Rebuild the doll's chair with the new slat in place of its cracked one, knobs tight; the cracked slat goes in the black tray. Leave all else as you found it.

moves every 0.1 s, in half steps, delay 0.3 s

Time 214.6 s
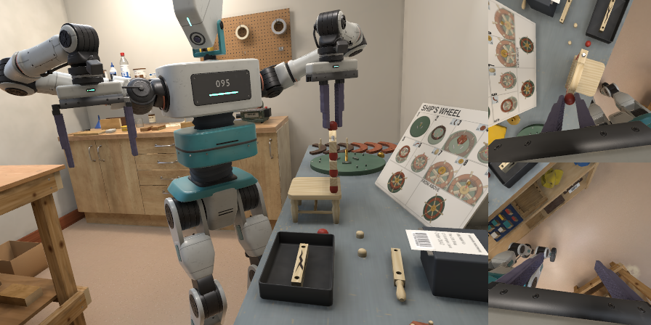C515 R414542430500600500413500451128e350488468 L558541473500600500401500490026e592480540

L500500500500616500500e503512496
L500500500500616500500
L500500500500614500500
L500500500500614500500
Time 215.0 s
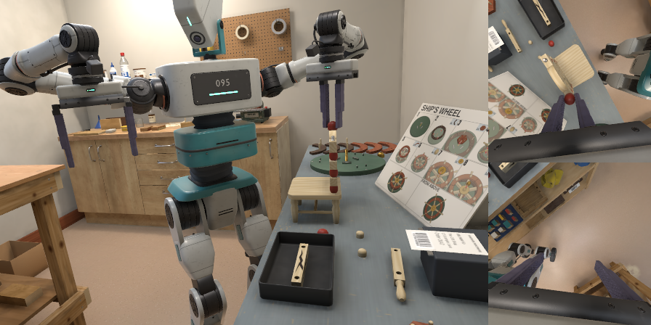C515 R414542430500600500413500451128e350488468 L558541473500600500428500570026e593484538

L500500500500616500500e503512496
L500500500500616500500
L500500500500614500500
L500500500500614500500e502508499
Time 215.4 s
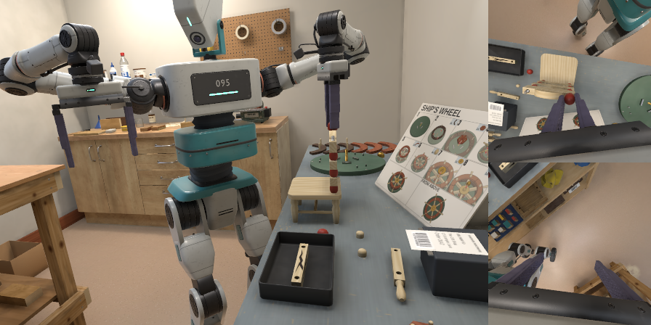C515 R414542430500600500413500451128e350488468 L558541473500600500507500600026e594487537

L500500500500616500500
L500500500500616500500
L500500500500614500500
L500500500500606500510e502508499
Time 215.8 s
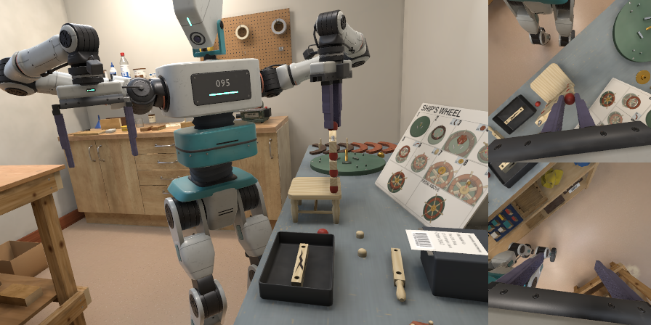C515 R414542430500600500413500451128e350488468 L558541473500600500574500567026e594489537

L500500500500566500500
L500500500500524500500
hold
hold
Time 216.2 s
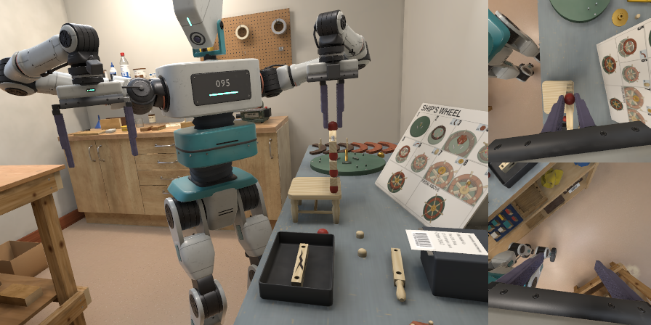C515 R414542430500600500413500451128e350488468 L558541473500600500599500483026e595492536

hold
L500500500500450500500
L500500500500402500500
L500500500500386500500e498486505
L500500500500386500500
